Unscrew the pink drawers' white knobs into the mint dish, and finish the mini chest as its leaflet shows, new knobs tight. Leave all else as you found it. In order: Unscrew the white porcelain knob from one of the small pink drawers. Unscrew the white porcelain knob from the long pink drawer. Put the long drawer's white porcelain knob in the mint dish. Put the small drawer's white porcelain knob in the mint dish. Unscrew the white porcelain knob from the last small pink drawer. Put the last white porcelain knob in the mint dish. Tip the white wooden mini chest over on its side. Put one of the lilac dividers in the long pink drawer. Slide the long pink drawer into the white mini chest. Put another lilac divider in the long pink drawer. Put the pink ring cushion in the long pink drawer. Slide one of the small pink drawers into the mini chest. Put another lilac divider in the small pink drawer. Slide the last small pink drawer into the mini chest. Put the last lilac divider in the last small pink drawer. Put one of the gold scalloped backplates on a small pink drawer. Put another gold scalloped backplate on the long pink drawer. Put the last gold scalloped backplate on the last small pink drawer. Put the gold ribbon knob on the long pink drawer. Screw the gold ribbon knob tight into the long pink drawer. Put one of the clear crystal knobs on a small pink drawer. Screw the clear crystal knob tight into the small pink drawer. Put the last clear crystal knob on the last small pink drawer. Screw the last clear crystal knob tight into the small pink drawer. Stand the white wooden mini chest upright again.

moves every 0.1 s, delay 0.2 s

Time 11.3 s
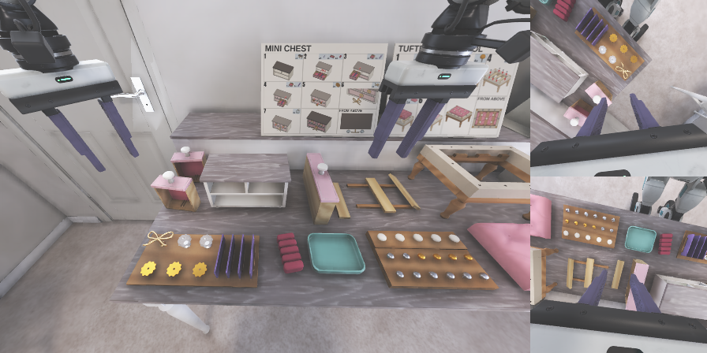C542 R567559334500600499400500505054e607495271 L421559328500600500434500425054e383502264 E500542

R482513521501544500500 L509514518501520500500
R482513522501543500500 L509514519501521500500
R481513522500543501500e479508519 L508513517500520500500
R481513522500543501500e478510519 L508513516500518500500
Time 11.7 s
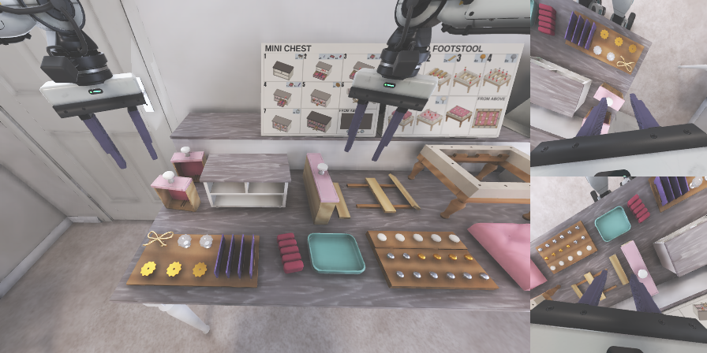C542 R558565344500600500425501567054e597497280 L425565337500600500414500449054e388504272 E500542

R482513521501542500500e476507516 L508511515501516500500
R483511520501539500500e477509515 L506509513501515500500
R485509516501533500500e482512514 L505508511501512500500
R489508513500526500500 L505507509500510500500
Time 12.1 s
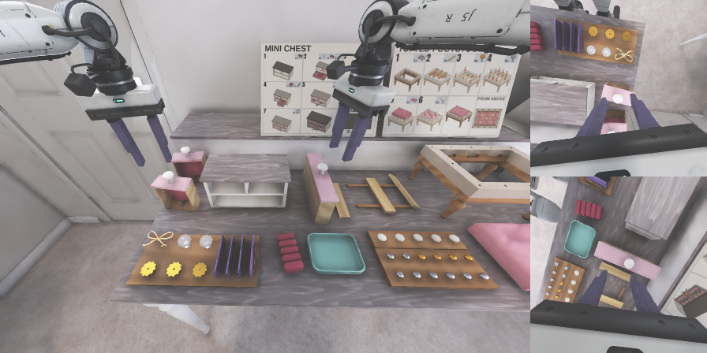C542 R550571354500600500482500598054e587500288 L429571344500600500403500476054e393507278 E500542

R494505507500514500500 L502504505500506500500
R498501502501504500500
hold
hold
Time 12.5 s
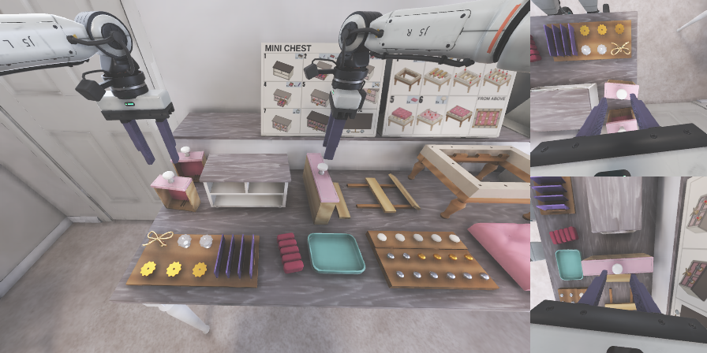C542 R545574359500600499521501598054e580504293 L431574348500600500400500491054e396509281 E500542

hold
L500500500
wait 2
R500511499 L498511501
R499522498 L495522501
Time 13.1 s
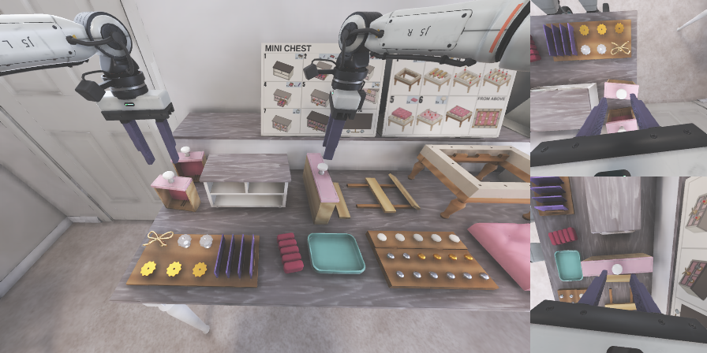C542 R545574359500600500521500598054e580504293 L431574348500600500400500491054e395509281 E500542

R498527498 L494526501e495508500
R499525498 L496525501e497507501
R500522499 L499523501e497508501
R500519500 L500519500e498507501
